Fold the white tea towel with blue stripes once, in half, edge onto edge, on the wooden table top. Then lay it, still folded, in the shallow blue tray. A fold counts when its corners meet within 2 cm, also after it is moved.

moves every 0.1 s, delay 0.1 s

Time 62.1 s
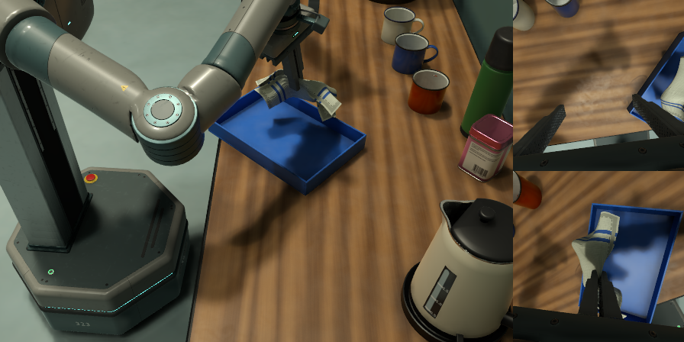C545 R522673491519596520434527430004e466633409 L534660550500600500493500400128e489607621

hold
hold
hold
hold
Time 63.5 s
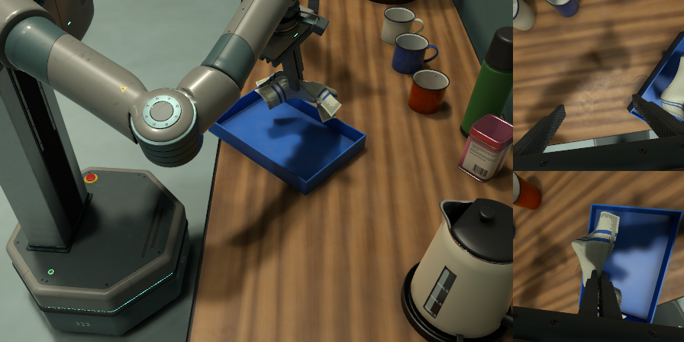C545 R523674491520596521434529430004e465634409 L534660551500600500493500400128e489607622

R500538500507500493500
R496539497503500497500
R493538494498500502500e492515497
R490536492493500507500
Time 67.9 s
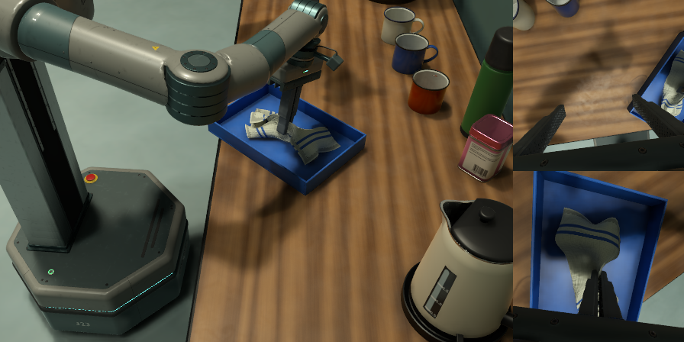C545 R516700484486598485432480429004e475626425 L534660550500600500493500400128e489607622

R503508504512500489500
R501504503509500492500
hold
hold
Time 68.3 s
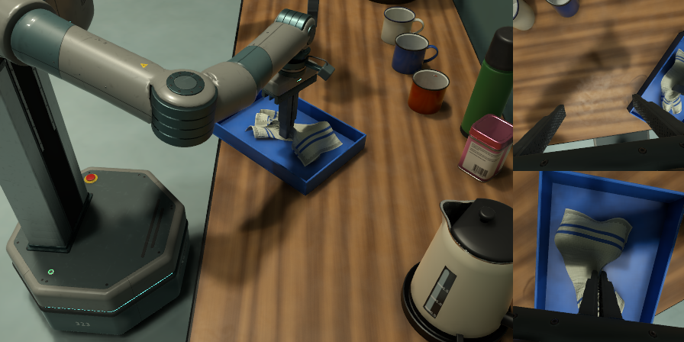C545 R517703485498600498431497428004e471630416 L534660550500600500493500400128e489607622

hold
hold
hold
hold
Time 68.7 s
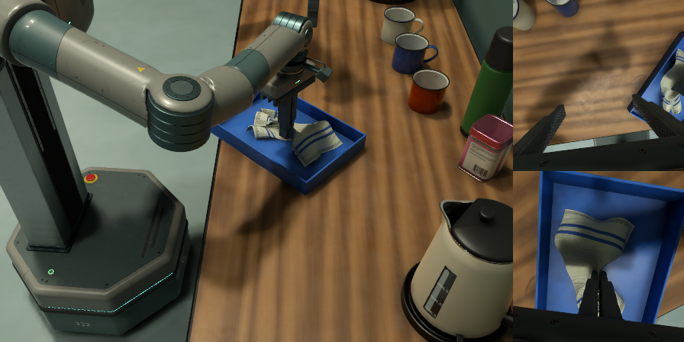C545 R517704485500600500431500428004e470630415 L534660550500600500493500400128e489607622

hold
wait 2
R496499496500500499524
R492499493500500499540
R488499488500500500540
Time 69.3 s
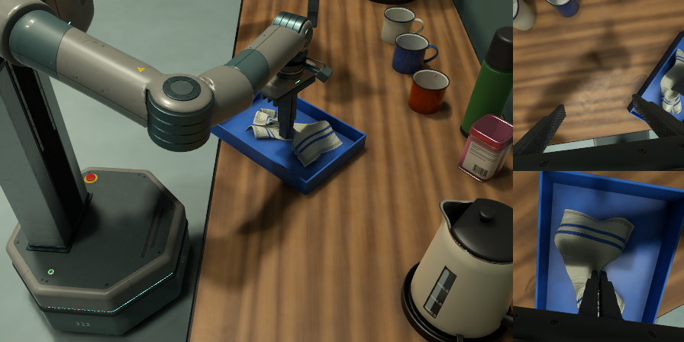C545 R517704485500600500431500428004e470630415 L534660550500600500493500400128e489607622

R486499486500500500535
R487494487
R489486489500500500532
R492473493
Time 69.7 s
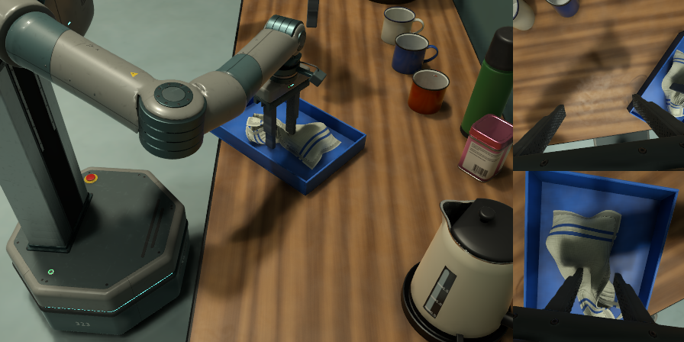C545 R514704482500600500431500428058e467630410 L534660550500600500493500400128e489607622

R494460496500500500505
R497449498
R498444499
R498451500
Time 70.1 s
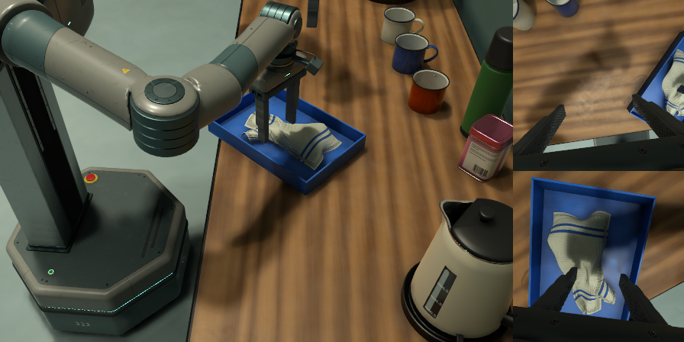C545 R512693479500600500431500428081e466625407 L534660550500600500493500400128e489607622

R499462500e503477502
R498478500e502487502
R499488500e501492501
hold
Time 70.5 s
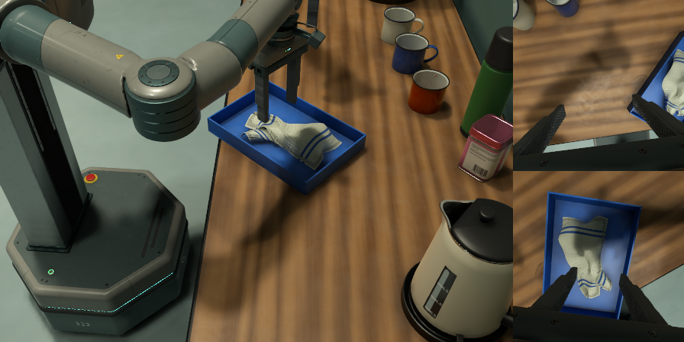C545 R512680479500600500431500428081e466617407 L534660550500600500493500400128e489607622

hold
hold
hold
R497505509500493500460
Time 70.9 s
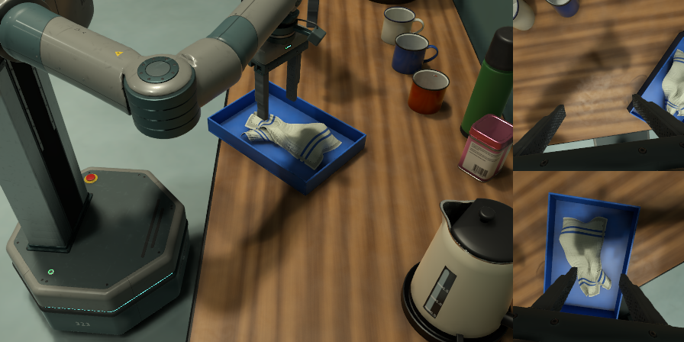C545 R512679479500600500431500428081e466616407 L534660550500600500493500400128e489606622

R494511517500486500460
R492516525500480500464
R491517527500478500500
R491518528500477500500
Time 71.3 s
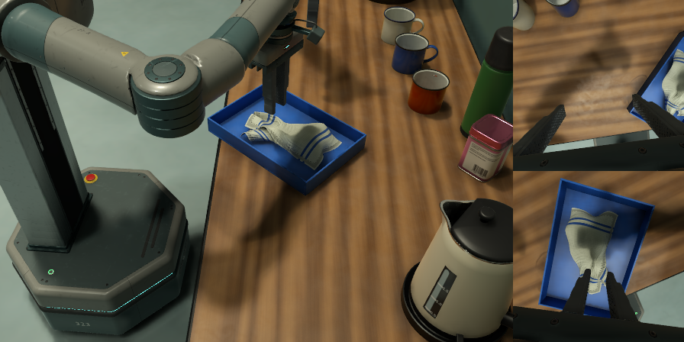C545 R510681483500600500440500420030e467618409 L534660550500600500493500400128e489606622

R491518527500477500500
R491517527500477500500
R491517526500478500500
R492515523500481500500
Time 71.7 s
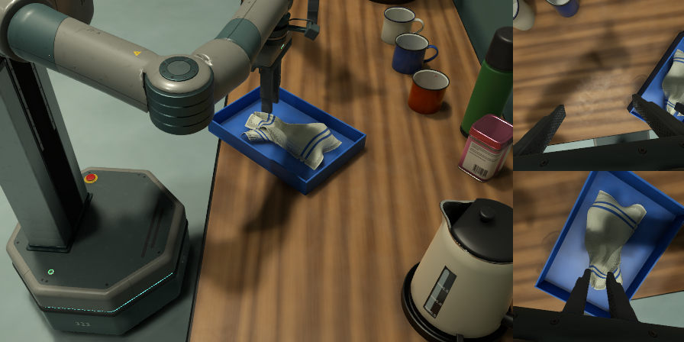C545 R507688492500600500465500406030e471622415 L534660550500600500493500400128e489606622

R494512518500485500500
R496507512500490500500
hold
R498500502
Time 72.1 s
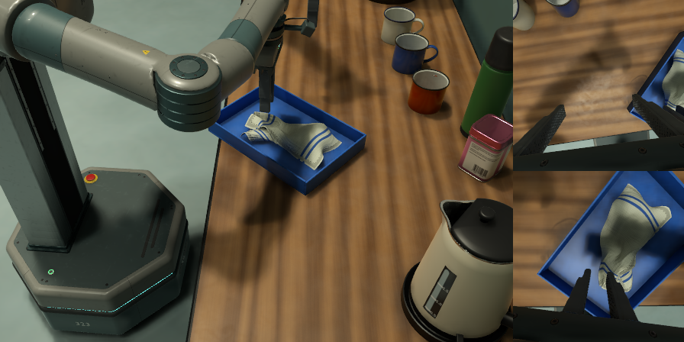C545 R506692498499600500480500402030e473624420 L534660550500600500493500400128e489606622

hold
hold
R499508500
R499518500
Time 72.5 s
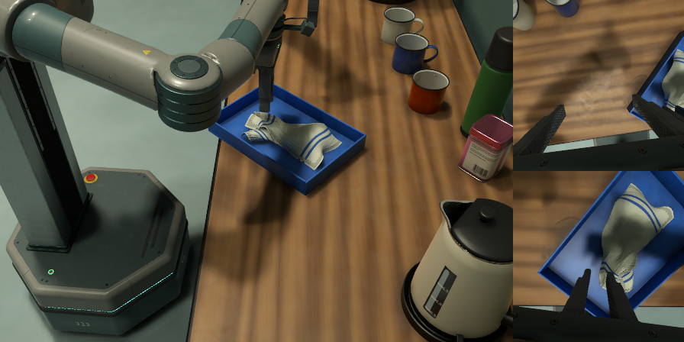C545 R506692498499600500482500402030e473624420 L534660550500600500493500400128e489606622

R499524500
R499523500
R499518500
R499512499500500499483
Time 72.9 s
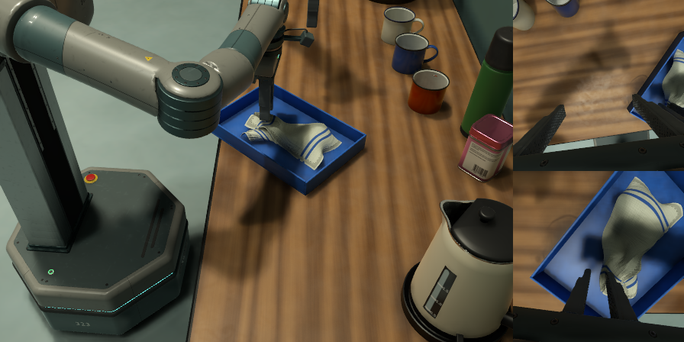C545 R506699498499600500482500402030e473628420 L534660550500600500493500400128e489606622

R499507498
R498502495500500499487
R498500493
R497502492
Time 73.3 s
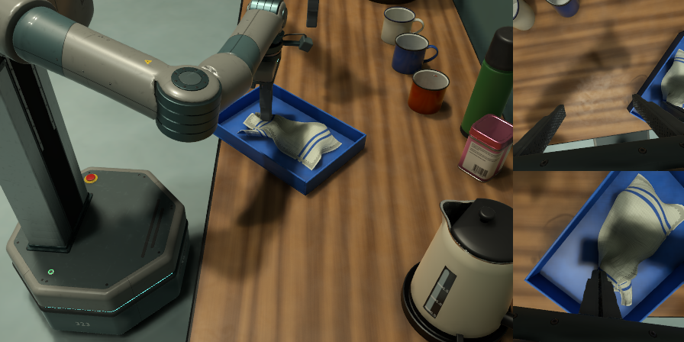C545 R505701498500600500482500402003e472630420 L533660550500600500493500400128e489606622

hold
R498500496
R499495499500501500500
R500487502500503500500 L499499500
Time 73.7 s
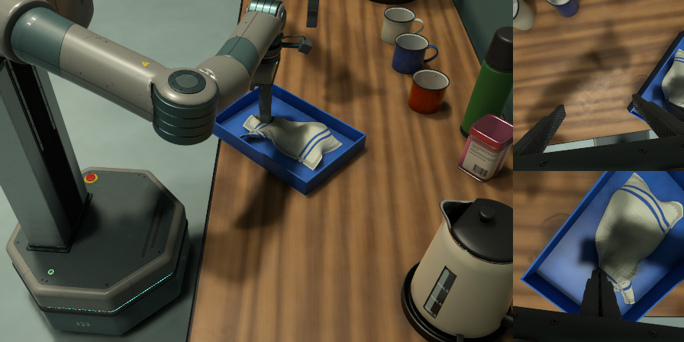C545 R505701496500600500481500402003e472630418 L534660551500600500493500400128e489606622

R502478508500508500500
R503472515500513500500
R504473520500519500500
R506477523500522500500
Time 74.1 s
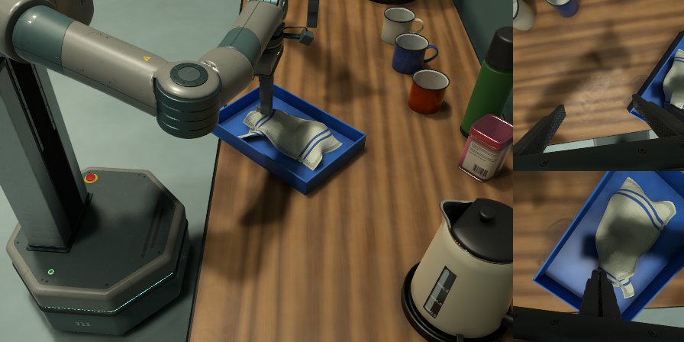C545 R506696498500600500475500403003e473627420 L534660550500600500493500400128e489606622

R507484525500524500500e513491524
R507491525500524500500
R506497522500522500500
R504500519500519500500
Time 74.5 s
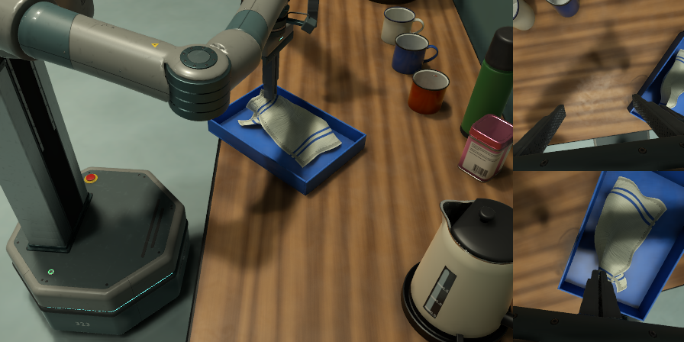C545 R508691505500600500451500413003e477624427 L534660551500600500493500400128e489607622

R503502514500517500500
R501503509501515499500
R501502505
R500501502
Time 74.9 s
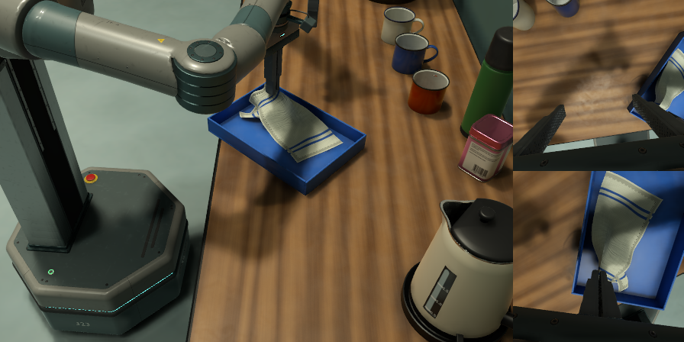C545 R509691511500600500434500425003e479625432 L534660551500600500493500400128e489607622

R499500500500502500500
hold
R499499500
hold
R499503501
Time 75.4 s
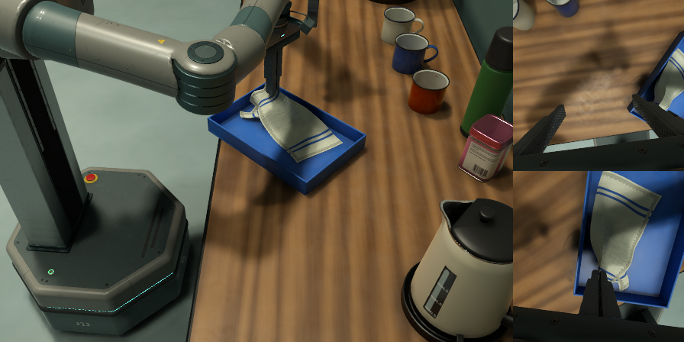C545 R510692511500600500431500427003e479625432 L534660551500600500493500400128e489607622

R500511502
R500518504
R500523504
R499523504
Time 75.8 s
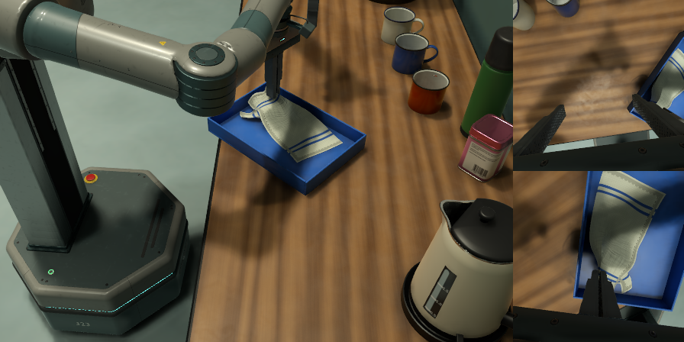C545 R510695512500600500431500427003e479627433 L534660551500600500493500400128e489607622

R498520504
R499515503500500500520
R498509501
R499504500
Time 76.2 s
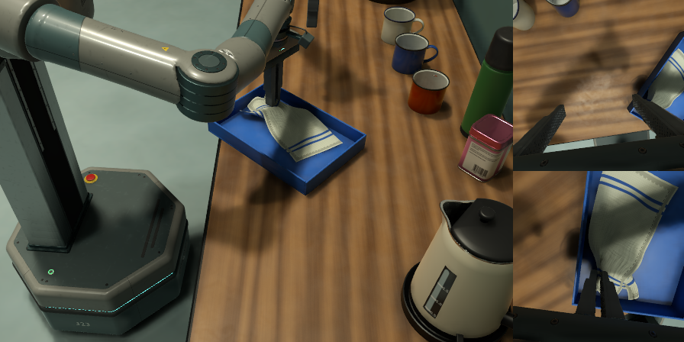C545 R510702513500600500431500427021e479631434 L534660551500600500493500400128e489607622

R499501500
R499498500500500499506
R499495500
R499487499
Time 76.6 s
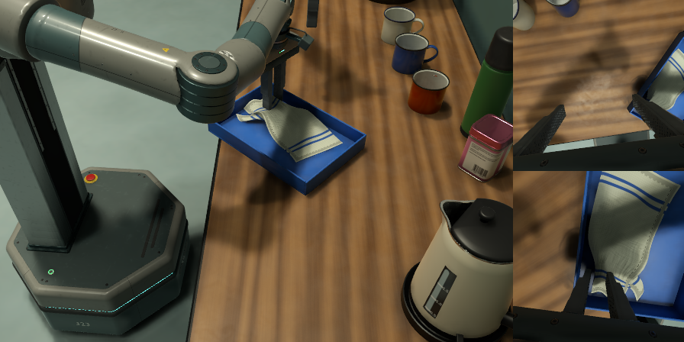C545 R510702513500600500431500427029e479632434 L534660551500600500493500400128e489607622

R497476498
R492467492500500500512
R484462485
R478464478500500500540
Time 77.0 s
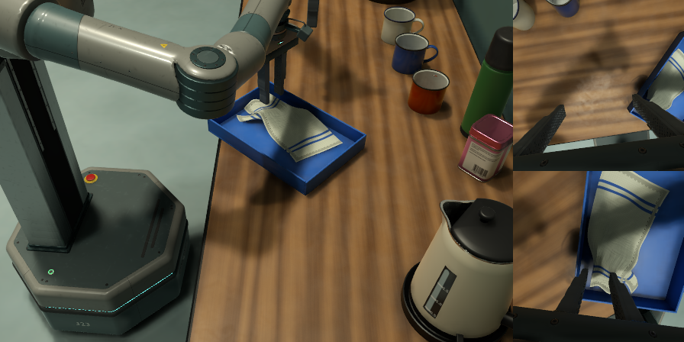C545 R508695512500600500431500427041e479628433 L534660551500600500493500400128e489607622

R474471473500500501540
R475480475500500501529
R479489479
R486495486
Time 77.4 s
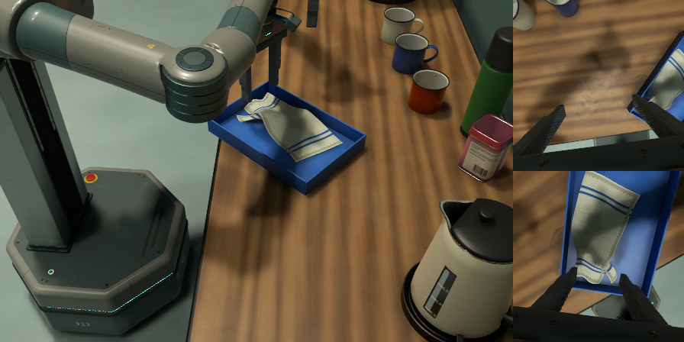C545 R502687505500600500431500427081e476623424 L533660551500600500493500400128e489607622

hold
hold
hold
R498499500
hold
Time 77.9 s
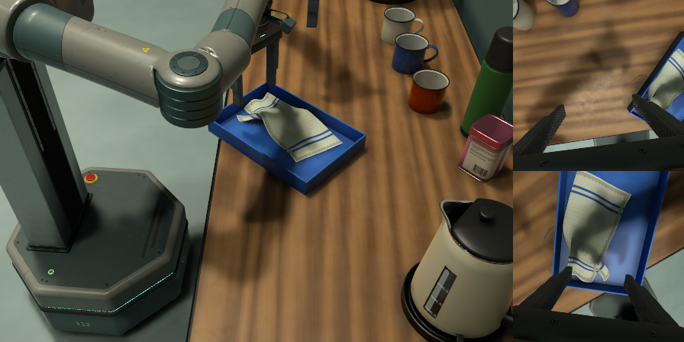C545 R499686501500600500431500427100e474623421 L534660551500600500493500400128e489607622

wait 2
R506499492500500500460
R515500482500500500460
R525501470500500500460
R532503462500500500460
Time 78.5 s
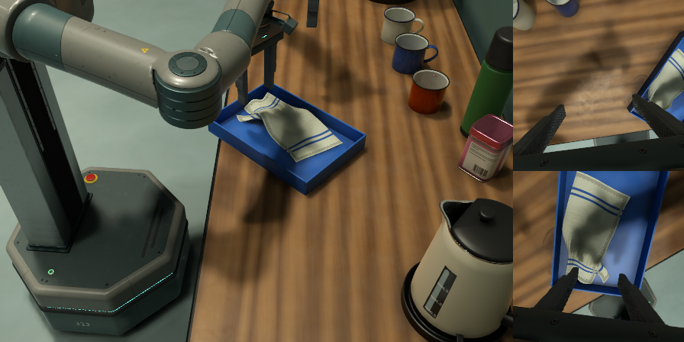C545 R500686500500600500431500427061e473623419 L534660551500600500493500400128e489607622

R536506457500500499460
R538510456500500499478
R537515456
R535520459e492506489
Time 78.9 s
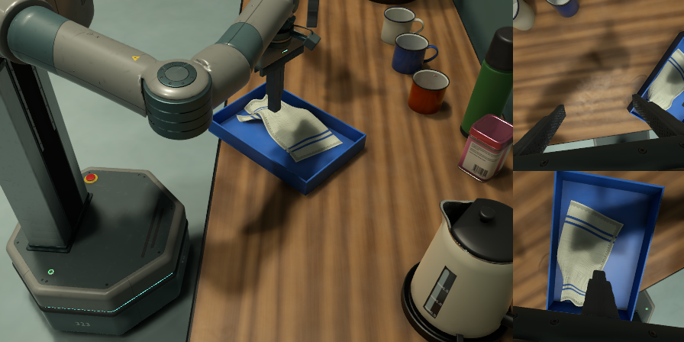C545 R512688487499600500432500427000e470623413 L534660550500600500493500400128e489607622

R528527466
R521532475
R513531484
R508525491
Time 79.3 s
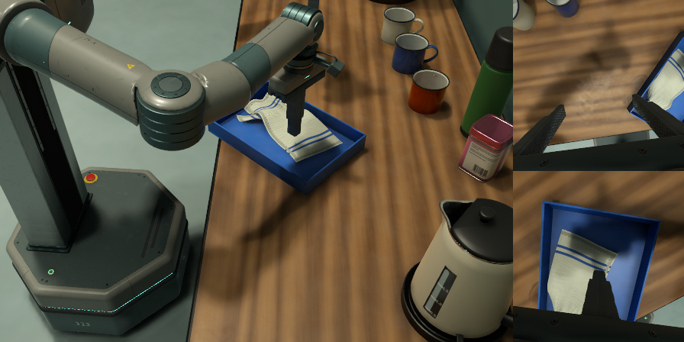C545 R522696476499600501432500427000e467626410 L534660550500600500493500400128e489607622

R503515496
hold
hold
hold
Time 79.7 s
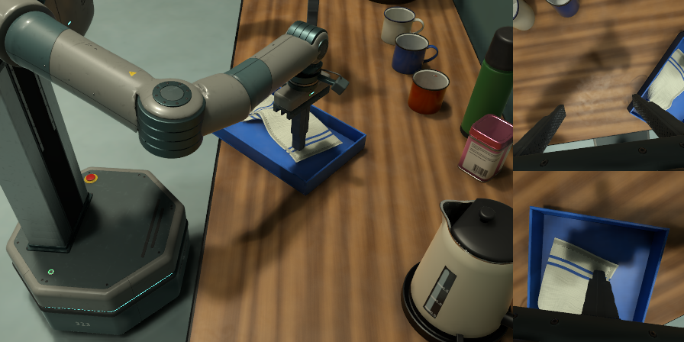C545 R524703473500600500432500427000e467629410 L534660550500600500493500400128e489607622

R500499500
hold
R500500500
R499501501
R499502501
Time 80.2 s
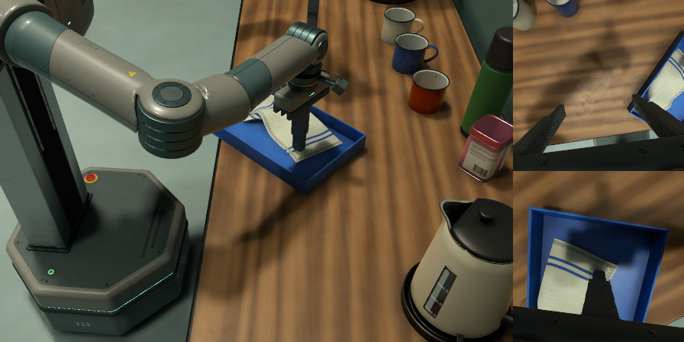C545 R524703473500600500432500427000e467630410 L534660550500600500493500400128e489607622

R499503501
R499503500
R499504500
R499504500
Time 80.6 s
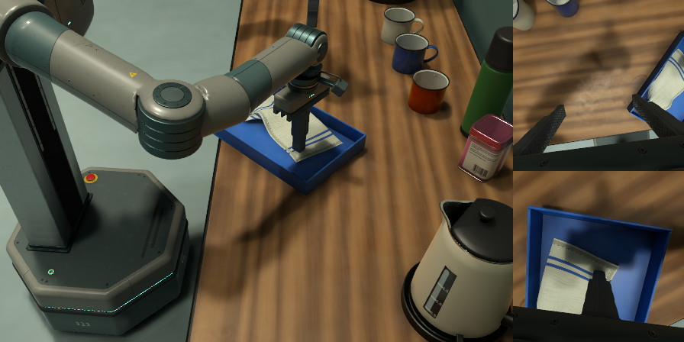C545 R524704473500600500432500427000e467630410 L534660550500600500493500400128e489607622

R499504500
R499499500
hold
hold
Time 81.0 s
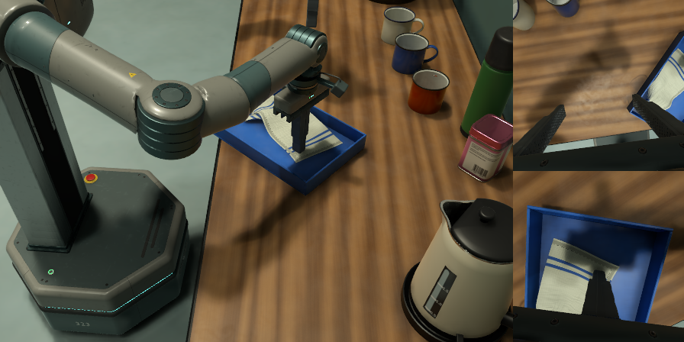C545 R524704473500600500432500427000e467630410 L533660551500600500493500400128e489607622

hold
hold
hold
R502499496
R505500492
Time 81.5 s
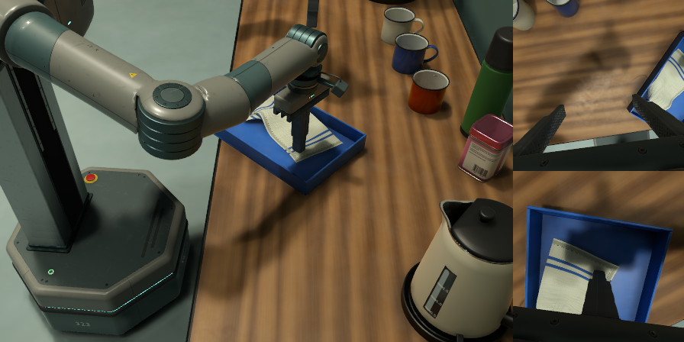C545 R524704473500600500432500427000e467630410 L534660550500600500493500400128e489607622

R508500488
R510500486
R511499486
R510498487
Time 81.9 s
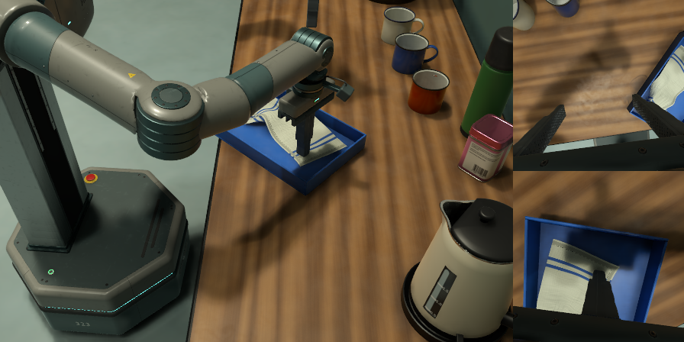C545 R527704470500600500432500427000e466630410 L534660550500600500493500400128e489607622

R506491492
R501481498500500500540
R492468510500500500540
R482460522500500500540
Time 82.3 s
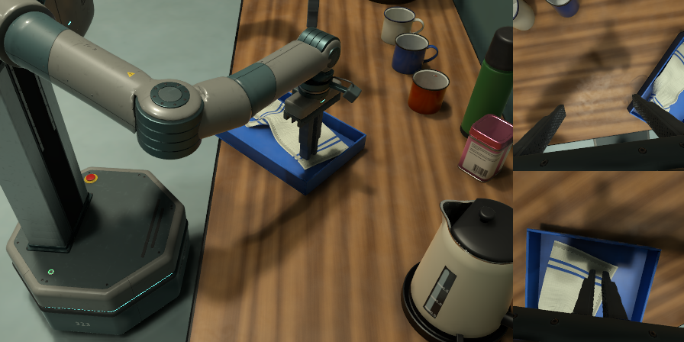C545 R529702467500600500432500427013e466629409 L534660550500600500493500400128e489607622

R470463535500500500530
R463471545
R457483551
R456492553
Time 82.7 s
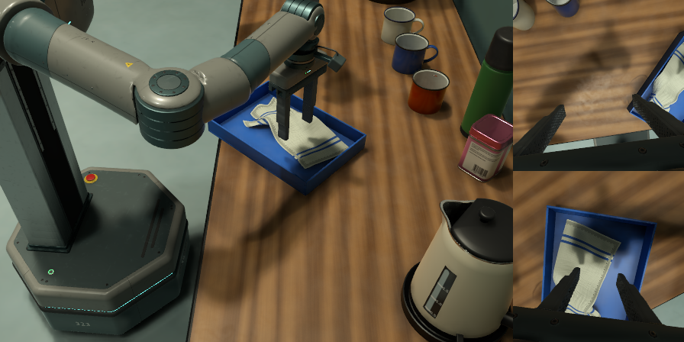C545 R520690478500600500431501427070e467624410 L533660550500600500493500400128e489607622

R458498550
R462501546
R467504539
R473505532
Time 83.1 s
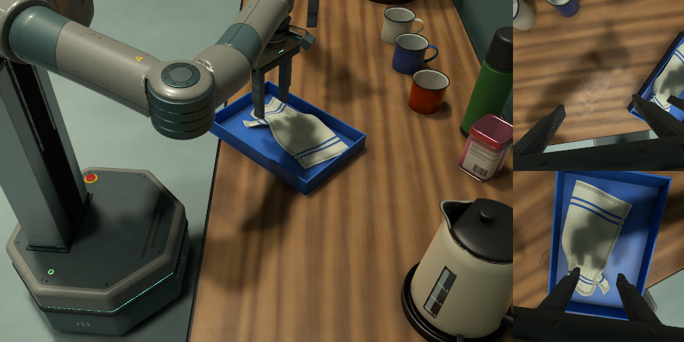C545 R507690494500600500431500427070e471625416 L534660551500600500493500400128e489607622

R482504521
R490502511
hold
hold
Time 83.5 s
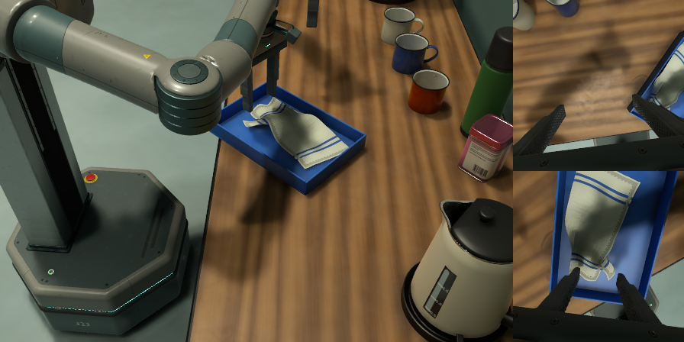C545 R502691500500600500432500427070e473626420 L534660551500600500493500400128e489607622

hold
hold
R511500505500500500464e505497509
R522501509500499500500
R532502514
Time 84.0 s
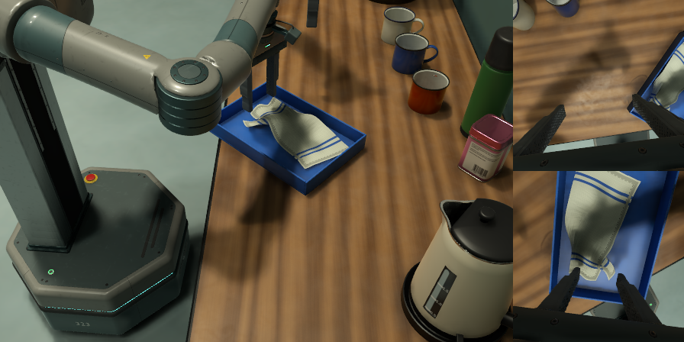C545 R502691501500600500431500427061e473626421 L534660550500600500493500400128e489607622

R534502515500498500500
R531502513
R524501510500498499500
R514500506
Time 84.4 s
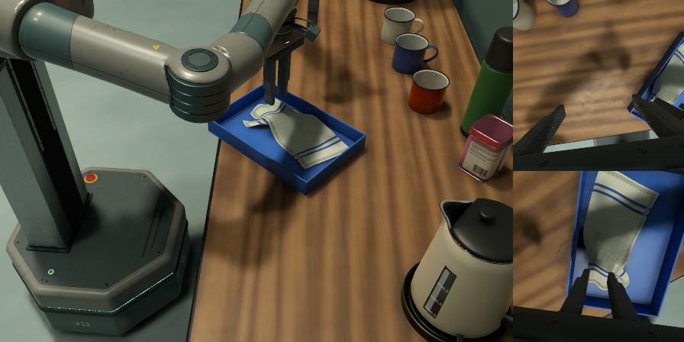C545 R513692505499600500433500426034e477626428 L534660551500600500493500400128e489607622

hold
R502499501
hold
hold
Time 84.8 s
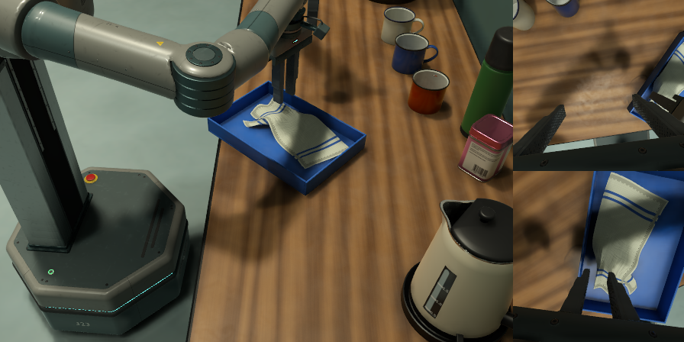C545 R516692507500600500434500425034e478626431 L534660551500600500493500400128e489607622

hold
R498508499500500500495
R498516499
R498523498
R499523499
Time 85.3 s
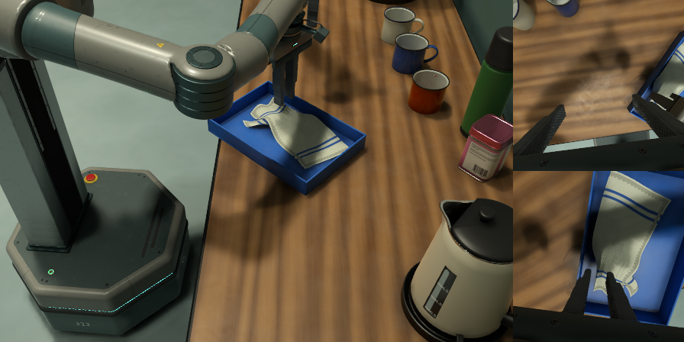C545 R516695507500600500434500425029e478627431 L534660551500600500493500400128e489607622

R499518499
R499513500500500500481
R498507499
R497503499
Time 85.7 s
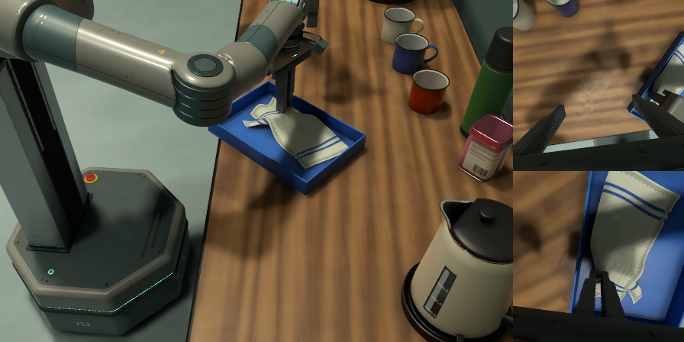C545 R516701506499600500434500425010e477631431 L534660551500600500493500400128e489607622

hold
R498501499500500499495
R499500499500500499495
hold
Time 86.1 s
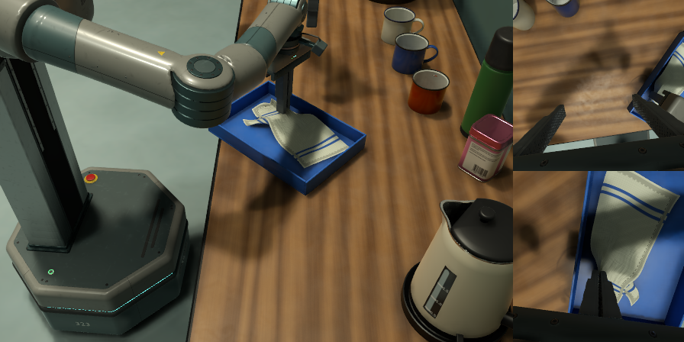C545 R516702506500600500434500425003e477631430 L534660551500600500493500400128e489607622

hold
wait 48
R498495499
R498486497
R496472494
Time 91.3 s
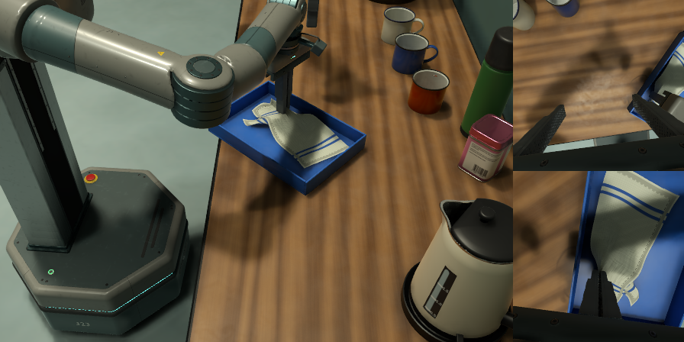C545 R516702506500600500434500425003e477631430 L534660551500600500493500400128e489607622

R494458489
R491448483
R488444476
R485445472
